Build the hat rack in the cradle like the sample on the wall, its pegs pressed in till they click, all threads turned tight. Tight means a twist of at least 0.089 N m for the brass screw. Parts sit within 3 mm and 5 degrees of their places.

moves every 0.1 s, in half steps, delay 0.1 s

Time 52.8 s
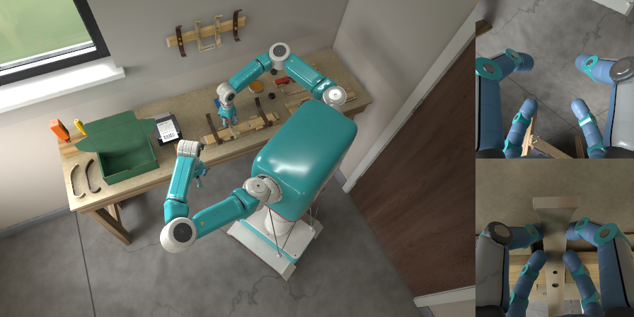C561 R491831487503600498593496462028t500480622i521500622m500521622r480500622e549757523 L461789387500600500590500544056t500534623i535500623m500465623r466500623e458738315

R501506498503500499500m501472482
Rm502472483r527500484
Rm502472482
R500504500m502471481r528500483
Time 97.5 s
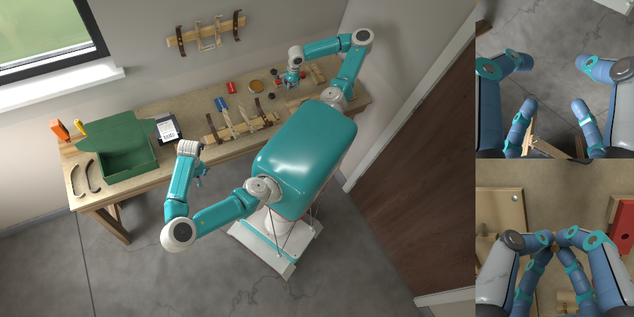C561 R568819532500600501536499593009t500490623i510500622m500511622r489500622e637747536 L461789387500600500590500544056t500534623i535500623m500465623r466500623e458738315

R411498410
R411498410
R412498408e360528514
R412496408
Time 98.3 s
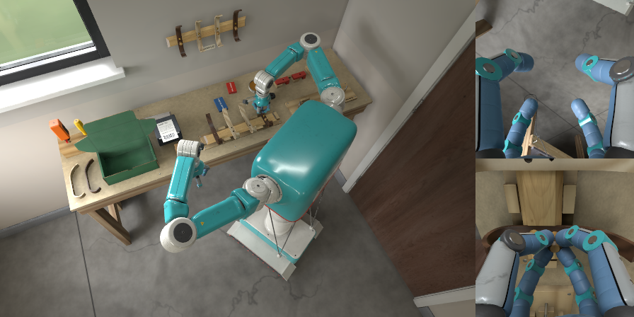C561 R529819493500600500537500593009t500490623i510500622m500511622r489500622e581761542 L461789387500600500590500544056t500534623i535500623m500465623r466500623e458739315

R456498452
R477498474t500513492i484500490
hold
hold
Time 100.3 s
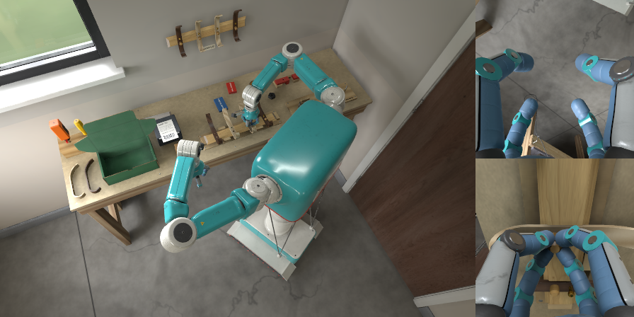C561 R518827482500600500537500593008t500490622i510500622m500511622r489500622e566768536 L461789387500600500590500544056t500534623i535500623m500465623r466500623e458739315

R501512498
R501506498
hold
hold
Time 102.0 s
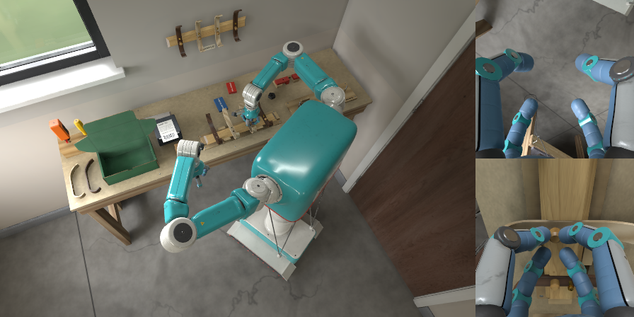C561 R518825482500600500537500593018t500485623i515500622m500516623r485500622e566766536 L461789387500600500590500544056t500534623i535500623m500465623r466500623e458739315

Rt500499500r499500501
Rt500505500i497500501m500496501r503500501
Ri496500500m500496500r504500500
Rt500505500i495500500m500495500r505500500
Rt500505500i494500500m500494500r506500500
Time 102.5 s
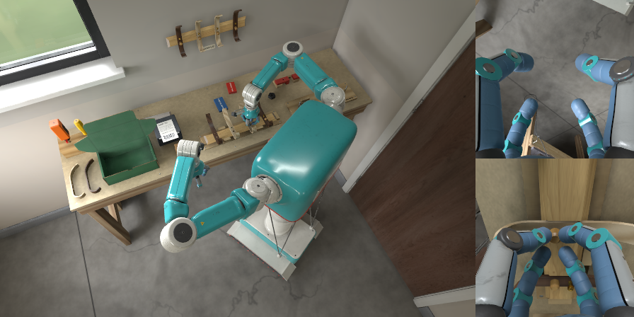C561 R518825482500600500537500593013t500488623i514500623m500514624r486500623e566766536 L461789387500600500590500544056t500534623i535500623m500465623r466500623e458739315

Rt500505500i495500500m500495500r505500500
Rt500505500i494500500m500494500r506500500
Rt500505500i494500500m500494500r506500500
Rt500503498i496500498m500496498r504500498
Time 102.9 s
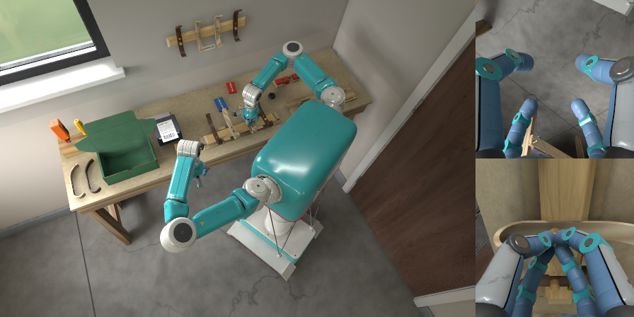C561 R518825482500600500537500593003t500493624i509500624m500509624r491500624e566766536 L461789387500600500590500544056t500534623i535500623m500465623r466500623e458739315

Rt500507496i491500495m500491495r509500495
R502504501
R502510501t500507497m500492496
R501512498
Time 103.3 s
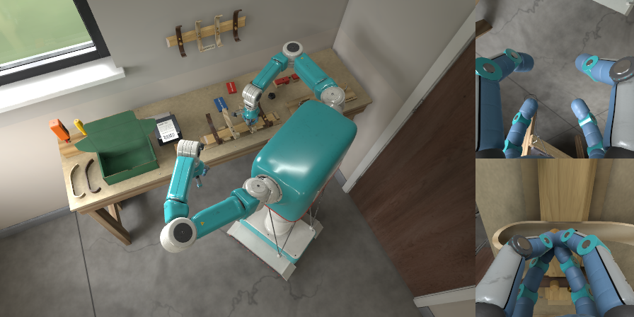C561 R518826482500600500537500593000t500494624i507500624m500507624r493500624e566767536 L461789387500600500590500544056t500534623i535500623m500465623r466500623e458739315

R501516498t500509496i488500494m500489494r512500494
R501520498
R501522498
R501518498
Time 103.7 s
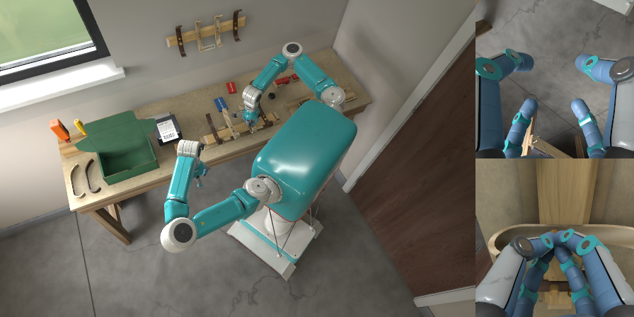C561 R518827482500600500537500593000t500495624i507500624m500507624r493500624e566768536 L461789387500600500590500544056t500534623i535500623m500465623r466500623e458739315

hold
hold
R501492498t500506496i490500495m500490495r510500495
R502464501500502500500t500499498i498500497m500498497r502500497
R507434508t500492499i507500499m500507499r494500499
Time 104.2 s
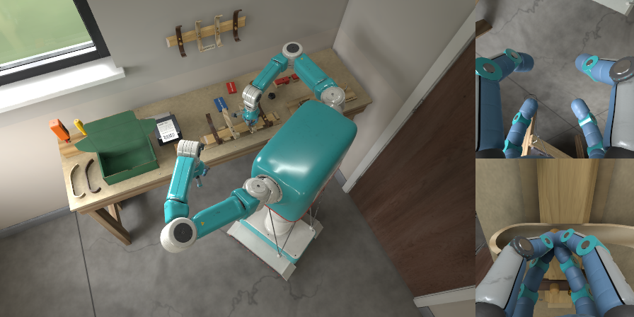C561 R518825482500600500537500593000t500493624i507500624m500507624r492500624e566766536 L460789387500600500590500544056t500534623i535500623m500465623r466500623e458739315

R519422517t500490499i509500499m500510499r491500499
R542438538i508500500e556456523
R562462563e588466533
R574482579
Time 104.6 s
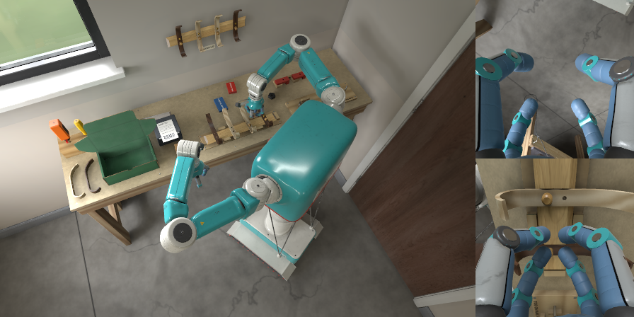C561 R524812488499600500537500593018t500484623i515500623m500515622r485500623e572759539 L460789387500600500590500544056t500534623i535500623m500465623r466500623e458738315

R582496585
R584498586
R585498589
R583496588
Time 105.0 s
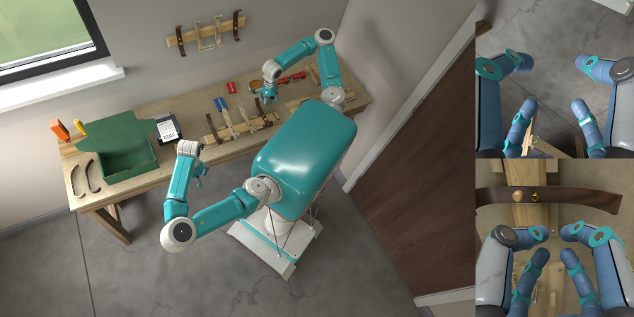C561 R542812507499600500537500593020t500483623i517500623m500517623r484500623e600755545 L461789387500600500590500544056t500534623i535500623m500465623r466500623e458738315

R584498586
R583498588
R583498588
R583498588501498498500
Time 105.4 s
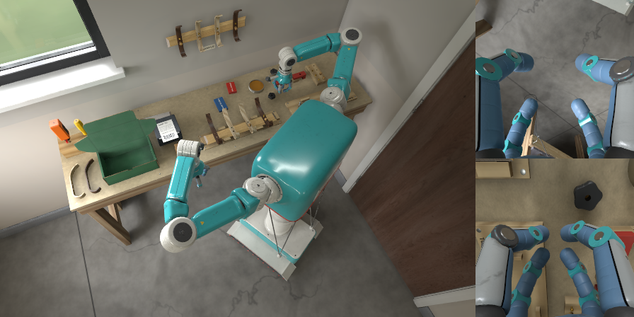C561 R562812528499600500537501593020t500483623i517500623m500517623r484500623e634748538 L461789387500600500590500544056t500534623i535500623m500465623r466500623e458738315

R583498588
R585498589
R585498589
R583498588
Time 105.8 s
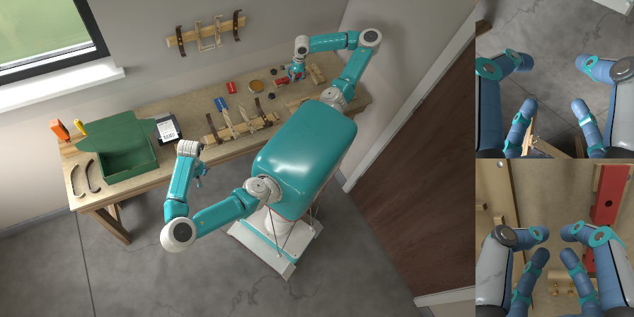C561 R579812545500600500537500593020t500483623i517500623m500517623r484500623e646742530 L461789387500600500590500544056t500534623i535500623m500465623r466500623e458738315

R582498587
R583498588
R582500587
R573508577
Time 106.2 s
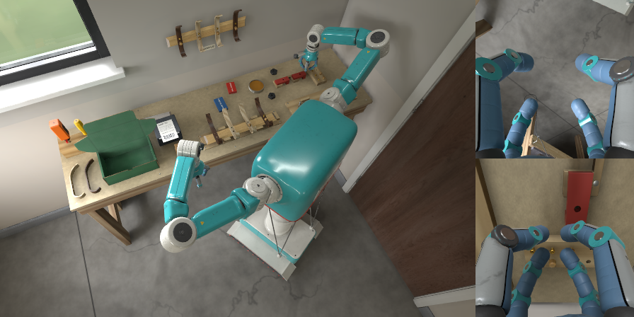C561 R597812564500600499537501593020t500483623i517500623m500517623r484500623e652738523 L461789387500600500590500544056t500534623i535500623m500465623r466500623e458738315

R560520562
R537536539
R518542519
R506526505
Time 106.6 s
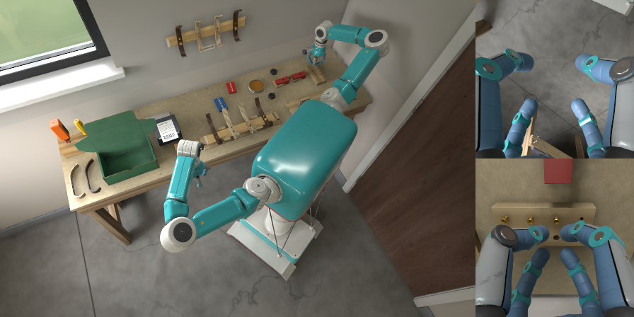C561 R608818576500600499537501593020t500483623i517500623m500517623r484500623e652739523 L461789387500600500590500544056t500534623i535500623m500465623r466500623e458738315

hold
R501498498
hold
R500498500
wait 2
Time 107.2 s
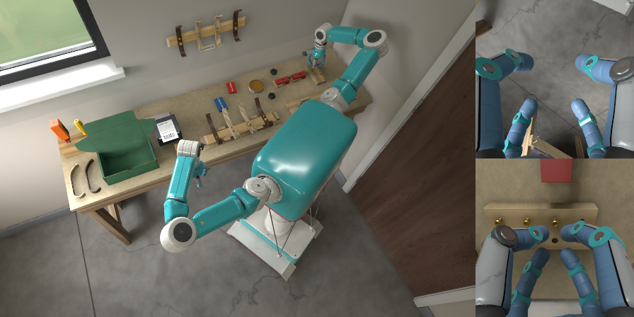C561 R608820576500600500537500593020t500483623i517500623m500517623r484500623e651740524 L461789387500600500590500544056t500534623i535500623m500465623r466500623e458738315

R500498500
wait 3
R500522500
R498544499
R500550500
R501542498
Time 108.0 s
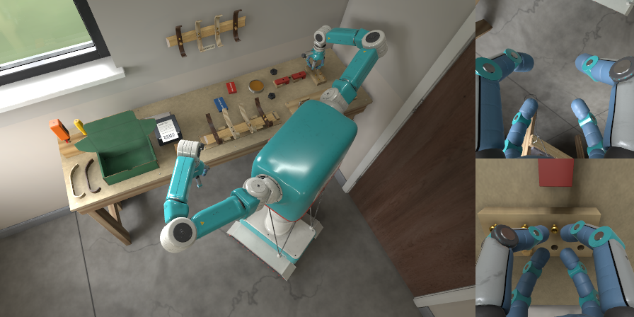C561 R608825576500600500537500593020t500483623i517500623m500517623r484500623e650742526 L461789387500600500590500544056t500534623i535500623m500465623r466500623e458738315

R501524498
hold
hold
hold
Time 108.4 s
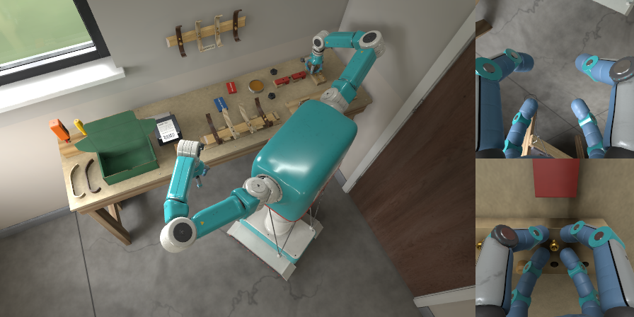C561 R608831576500600500537500593020t500483623i516500623m500517623r484500623e649744528 L461789387500600500590500544056t500534623i535500623m500465623r466500623e458738315

hold
R503498499
R504498500
hold
Ri501500500
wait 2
R500498500t500504500i496500500m500496500r504500500
hold
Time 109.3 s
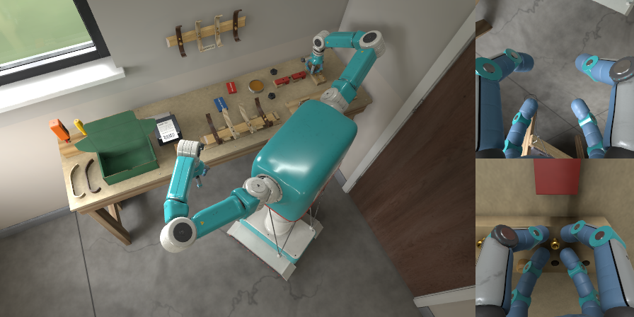C561 R608831576500600500537500593020t500484623i517500623m500517623r484500623e649744527 L461789387500600500590500544056t500534623i535500623m500465623r466500623e458738315

Rt500504500i496500500r505500500
Rt500504500i495500500m500496500r505500500
Rt500504500i495500500m500496500r505500500
Rt500504500i495500500m500496500r505500500
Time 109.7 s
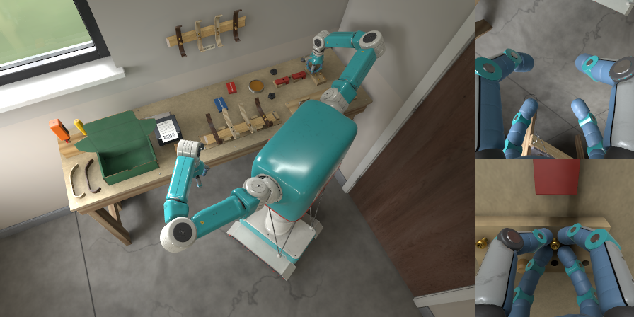C561 R608831576500600500537500593011t500488623i513500623m500513623r488500623e649744527 L461789387500600500590500544056t500534623i535500623m500465623r466500623e458738315

Rt500504500i501500500m500495500r499500500
Rt500501499i497500498m500498498r504500498
Rt500504498i492500496m500493496r508500496
Rt500504497
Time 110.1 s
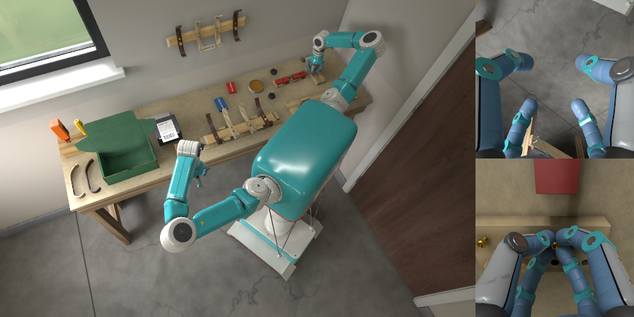C561 R608831576500600500537500593006t500491624i511500623m500510624r490500623e649744527 L461789387500600500590500544056t500534623i535500623m500465623r466500623e458738315

Ri493500497m500494497r506500497
hold
R500486500
R500464500
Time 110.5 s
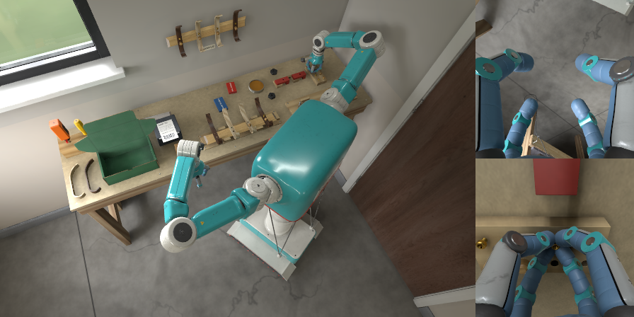C561 R608831576500600500537500593006t500491622i509500623m500510623r491500623e649744527 L461789387500600500590500544056t500534623i535500623m500465623r466500623e458738315

R491446490
R475442473
R453454453
R435476434
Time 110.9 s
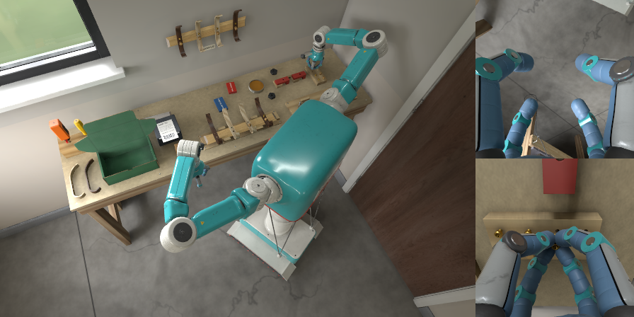C561 R605822574500600500537500593006t500491622i509500623m500510623r491500623e651740525 L461789387500600500590500544056t500534623i535500623m500465623r466500623e458738315

R421492423
R414498418
R415498416
R415498416
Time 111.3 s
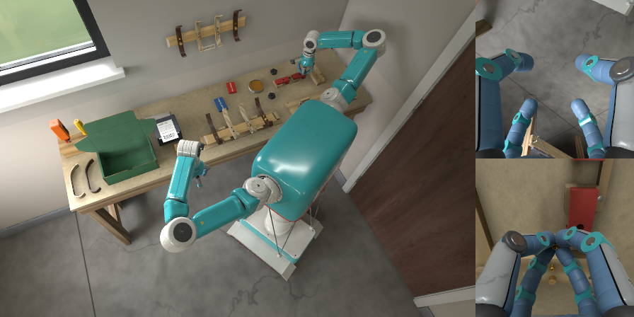C561 R589819558500600500537500593006t500491622i509500623m500510623r491500623e649741526 L461789387500600500590500544056t500534623i535500623m500465623r466500623e458738315

R415498416
R415500416
R415500416e429538545
R414498418e419540545
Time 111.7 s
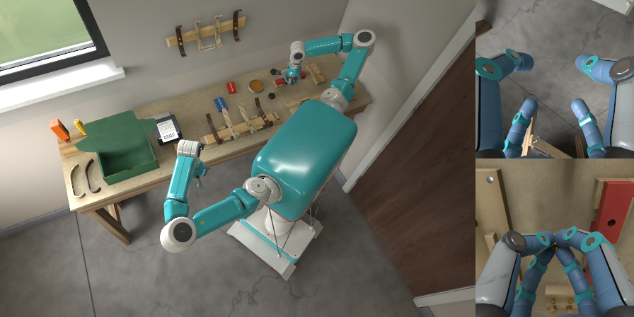C561 R570819540500600500536500593006t500491622i509500623m500510623r491500623e640749535 L461789387500600500590500544056t500534623i535500623m500465623r466500623e458738315

R415496416
R417498417499502502500
R417498417
R415500416
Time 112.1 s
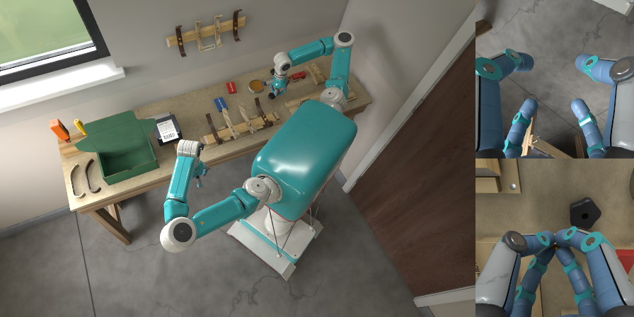C561 R551819522500600500537500593006t500491622i509500623m500510623r491500623e620758544 L461789387500600500590500544056t500534623i535500623m500465623r466500623e458738315

R415500416
R415498416e369522490
R417498417
R420498420
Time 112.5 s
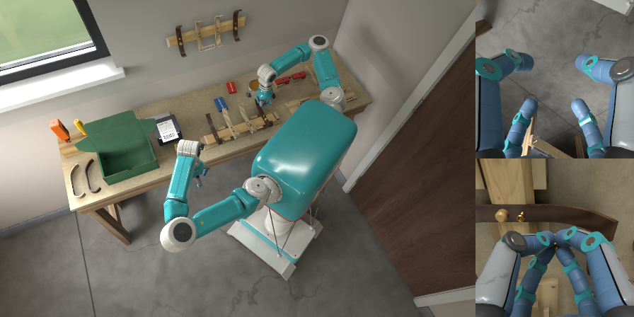C561 R532820504500600500537500593006t500491622i509500623m500510623r491500623e592765545 L461789387500600500590500544056t500534623i535500623m500465623r466500623e458738315

R433498430
R448498446m501494497
R469498466m501494497r505500498
R489498486m501494497
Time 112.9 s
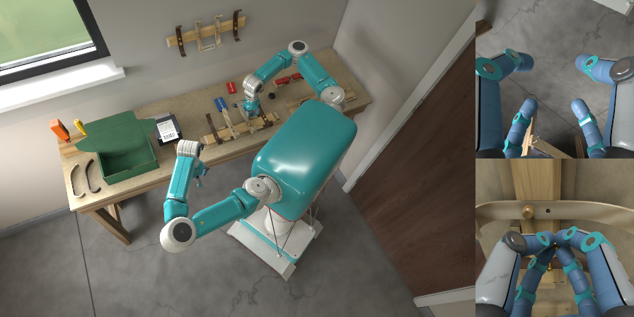C561 R517820489500600500537500593006t500491622i509500623m500510623r491500623e571768538 L461789387500600500590500544056t500534623i535500623m500465623r466500623e458738315

Rm501494496
Rm501494497r506500497
Rt500503498i495500497m501495497r505500497
Rt500502499m501496498r504500498
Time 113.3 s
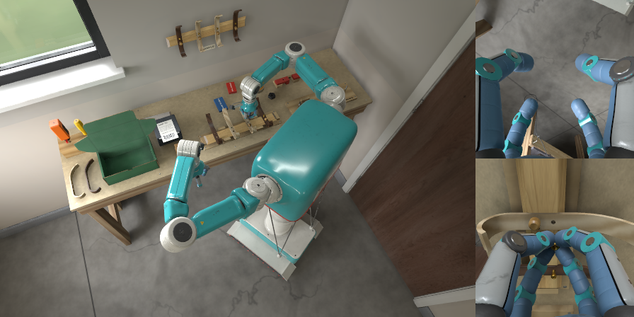C561 R516820487500600500537500593006t500491622i509500623m500510622r491500623e568768537 L461789387500600500590500544056t500534623i535500623m500465623r466500623e458738315

R501500498m501496498
R501518498i495500498m501496498
R502536496m501496498
R502534496
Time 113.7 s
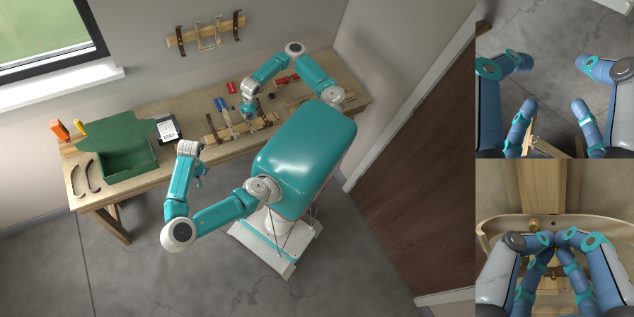C561 R516822487500600500537500593006t500491623i509500623m500510622r490500623e568769537 L461789387500600500590500544056t500534623i535500623m500465623r466500623e458738315

R502522496
R501516498
R500514500
R502508501
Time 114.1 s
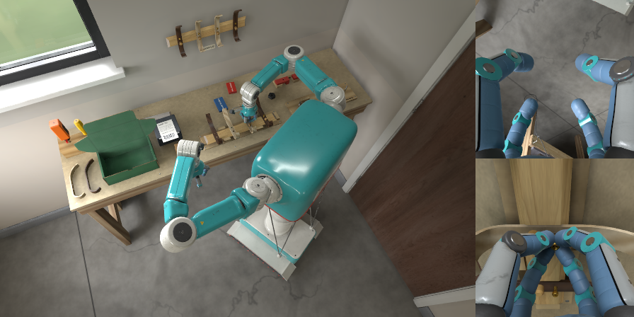C561 R516828487500600500537500593006t500491623i509500623m500510622r490500623e568773537 L461789387500600500590500544056t500534623i535500623m500465623r466500623e458738315

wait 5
R503496499
hold
hold
hold
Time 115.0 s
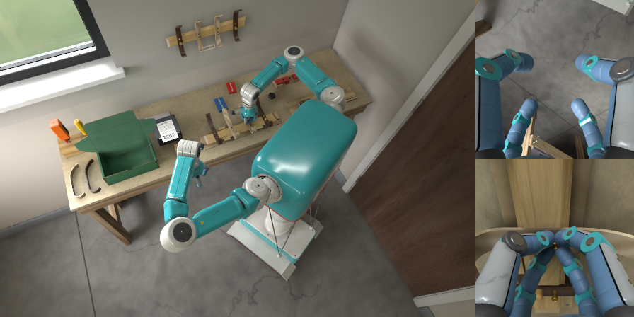C561 R516829487500600500537500593007t500491623i510500623m500510622r490500623e569774537 L461789387500600500590500544056t500534623i535500623m500465623r466500623e458738315

Rt500501499i497500499m501498499r502500499
R501496498t500500499i499500500m500499500r501500500
Rt500498500i501500500m500502500r498500500
Rt500497501i503500500m500503500r497500500
Rt500496500i504500499m500504499r496500499
Rt500493500i508500500m500507500r492500500
Rm500505501r494500500
hold
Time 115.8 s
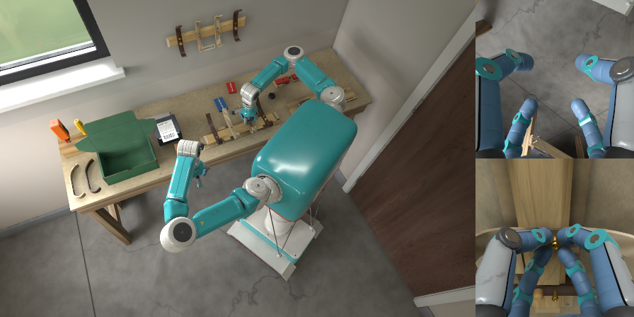C561 R516829487500600500537500593019t500484623i515500623m500516622r484500623e568774537 L461789387500600500590500544056t500534623i535500623m500465623r466500623e458738315

Ri502500500
Rm500501500
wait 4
R503482499
R503458499
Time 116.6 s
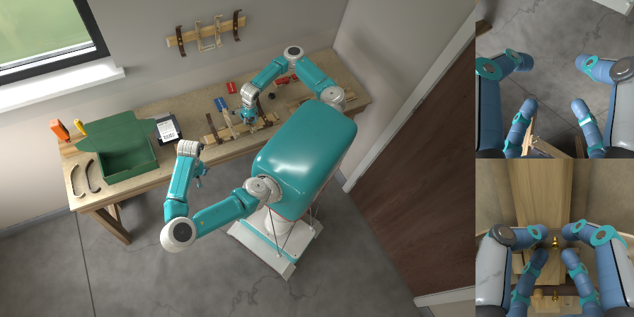C561 R516829487500600500537500593023t500482623i518500623m500518623r482500623e568774537 L461789387500600500590500544056t500534623i535500623m500465623r466500623e458738315

R506436505
R519422515
R541432531
R564458553
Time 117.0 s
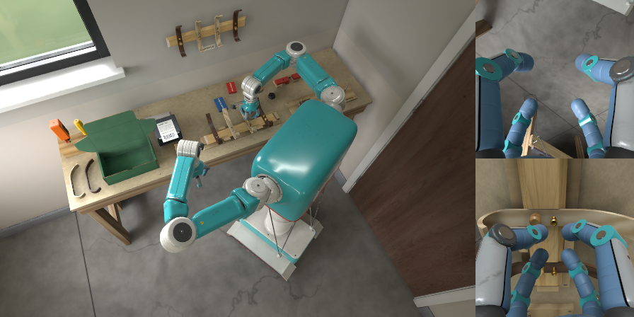C561 R518817488500600500537500593023t500482623i518500623m500518623r482500623e570767538 L461789387500600500590500544056t500534623i535500623m500465623r466500623e458738315

R582480567
R592492574
R595496576
R595498577e637470502
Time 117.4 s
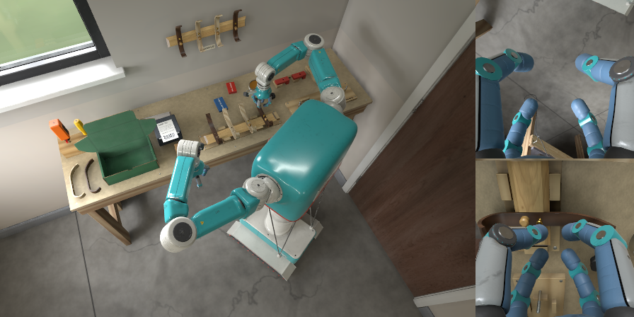C561 R534811502499600500537500593023t500482623i518500623m500518623r482500623e593762545 L461789387500600500590500544056t500534623i535500623m500465623r466500623e458738315

R595498577e635462486
R595498577e633460472
R595498576501500498500e630456460
R595496577e616446447
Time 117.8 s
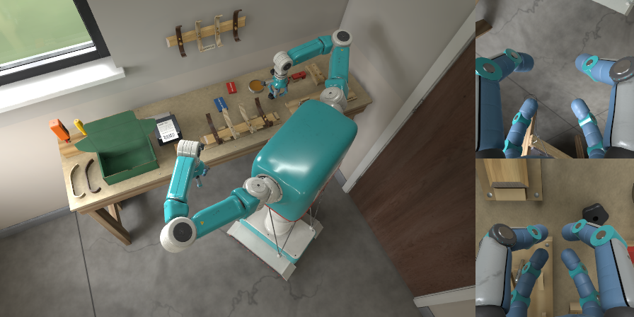C561 R555812519500600500537500593023t500482623i518500623m500518623r482500623e623754542 L461789387500600500590500544056t500534623i535500623m500465623r466500623e458738315

R595498577
R595498577
R595498577
R594498579
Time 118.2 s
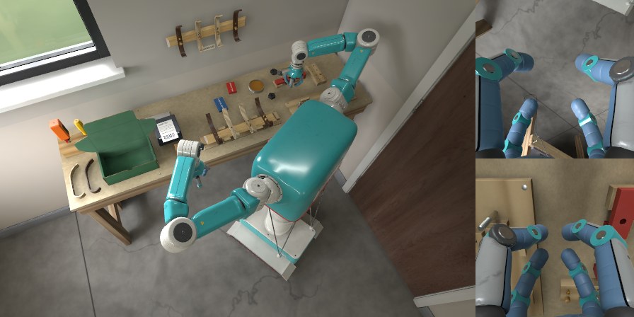C561 R575812535500600500537500593023t500482623i518500623m500518623r482500623e646743529 L461789387500600500590500544056t500534623i535500623m500465623r466500623e458738315

R593496577
R595498577
R595498577
R593498577
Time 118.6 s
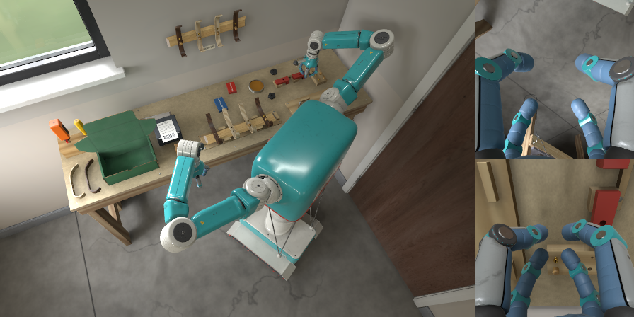C561 R596811552500600500537500593023t500482623i518500623m500518623r482500623e655734518 L461789387500600500590500544056t500534623i535500623m500465623r466500623e458738315

R586504572
R575514562
R558526546
R532538525
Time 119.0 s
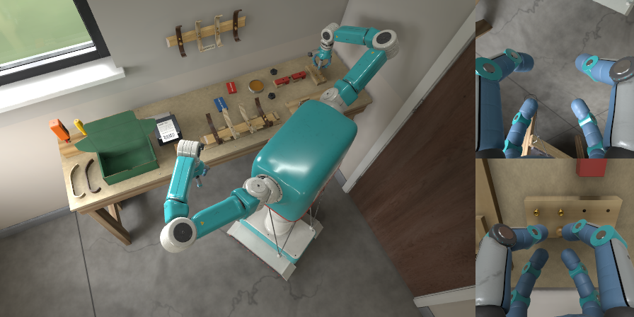C561 R614813568500600500537500593023t500482623i518500623m500518623r482500623e656732515 L461789387500600500590500544056t500534623i535500623m500465623r466500623e458738315

R513534510
R505516502
R500502500
hold
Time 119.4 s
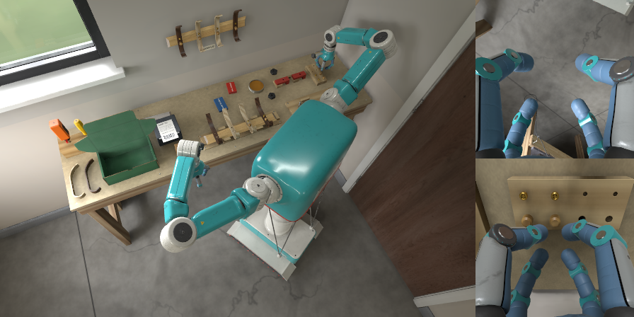C561 R619820571500600500537500593023t500482623i518500623m500518623r482500623e655734517 L461789387500600500590500544056t500534623i535500623m500465623r466500623e458738315

hold
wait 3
R498498499
hold
hold
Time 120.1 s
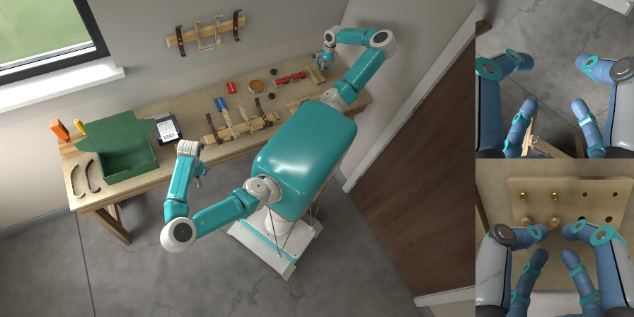C561 R619820571500600500537500593023t500482623i518500623m500518623r482500623e655734517 L461789387500600500590500544056t500534623i535500623m500465623r466500623e458738315

hold
R501522498
R501546498
R500552500
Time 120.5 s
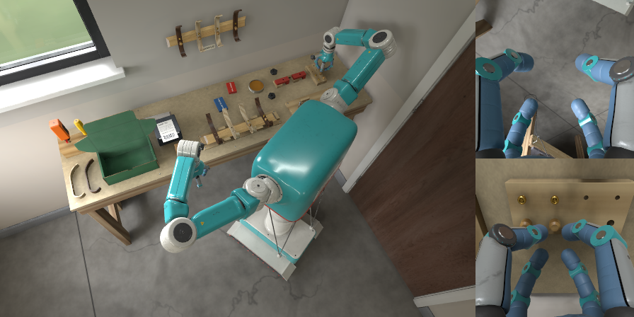C561 R618823571500600500537500593023t500482623i518500623m500518623r482500623e655735518 L461789387500600500590500544056t500534623i535500623m500465623r466500623e458738315

R500544500
R501524498
hold
hold
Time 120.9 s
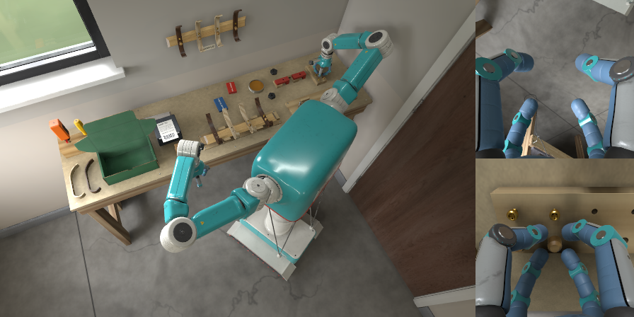C561 R618831571500600500537500593023t500482623i518500623m500518623r482500623e653738521 L461789387500600500590500544056t500534623i535500623m500465623r466500623e458738315

hold
Rt500504500i495500500m500495500r505500500
hold
Rt500504501i495500500m500495500r506500500
Rt500504501i495500500m500495500r505500500
Rt500501500i497500499m500497499r503500499
